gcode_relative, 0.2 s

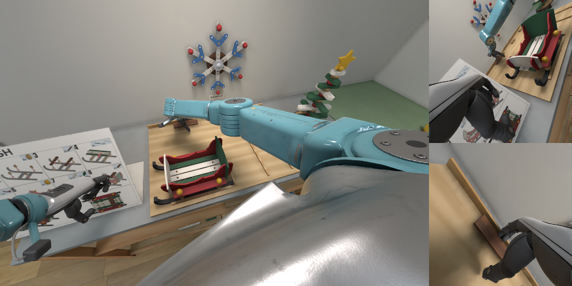R 656 -242 46, -10 -28 -95, 94 -34 -1, 73, tips 15 3 124, 24 92 126, 6 90 125. L 398 157 166, 0 -1 -100, -70 71 0, 27, tips 16 -18 107, 16 -76 108, 6 -43 74. Base. Head -35 52. Camera 110 -43 595, 51 -35 -79, -57 -82 0

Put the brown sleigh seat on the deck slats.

T1 G91 G1 X-4.1 Y1.1 Z-0.4 A0.0 B0.0 C0.0 S58.2
T1 M100 (thumb) 0.4 12.6 0.1
T1 M100 (index) -0.2 -5.6 0.0
T1 M100 (middle) 0.0 -5.2 0.0
M100 (base) 0.3 -0.1 0.0
